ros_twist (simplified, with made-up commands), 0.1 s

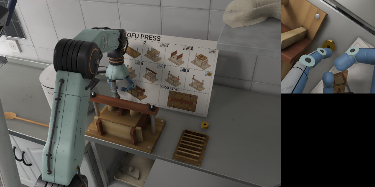R 411 218 54, -21 -8 -97, 93 28 -23, 10, tips 0 0 147, 17 10 108, -16 10 109. Base. Camera -167 -479 774, 56 54 -63, 64 -76 -9

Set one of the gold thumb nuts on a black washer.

twist: {linear: {x: -0.005, y: -0.005, z: -0.022}, angular: {x: 0.00, y: 0.00, z: 0.00}}
gripper: {position: 0.010}
thumb: {thumb_x: 0.000, thumb_y: 0.000, thumb_z: 0.000}
index: {index_x: 0.000, index_y: 0.000, index_z: 0.000}
middle: {middle_x: 0.000, middle_y: 0.000, middle_z: 0.000}
cmd_vel: {linear: {x: 0.000, y: 0.000}, angular: {z: 0.00}}
